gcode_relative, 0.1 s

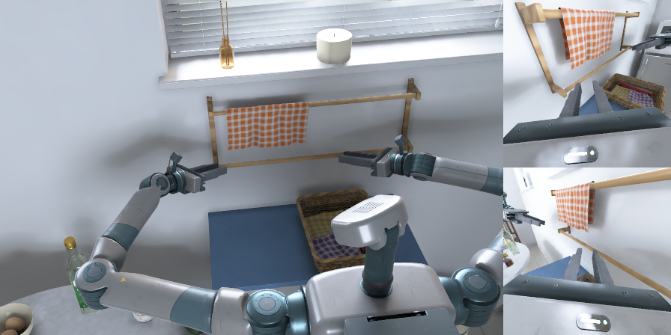R 704 -91 324, 62 76 -19, 75 -65 -14, 27. L 703 320 327, 63 -73 -28, -74 -67 8, 29. Base. Camera -752 311 1364, 81 -5 -58, -10 -99 -5

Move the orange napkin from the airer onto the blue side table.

T1 G91 G1 X9.0 Y8.7 Z2.5 A0.7 B-2.0 C1.0 S26.6
T2 G91 G1 X7.3 Y1.6 Z3.6 A-1.3 B-1.6 C-1.0 S29.0
